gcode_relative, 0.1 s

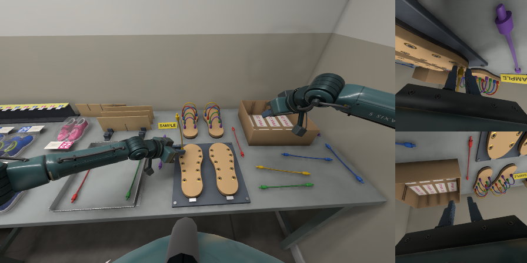R 560 -303 216, 65 9 -76, -14 99 1, 30. L 556 37 48, 48 -61 -63, 78 62 -1, 19. Base. Camera 114 -6 538, 75 -5 -66, -7 -100 0

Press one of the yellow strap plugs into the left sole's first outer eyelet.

T2 G91 G1 X0.0 Y0.0 Z0.0 A0.0 B0.0 C0.0 S25.4
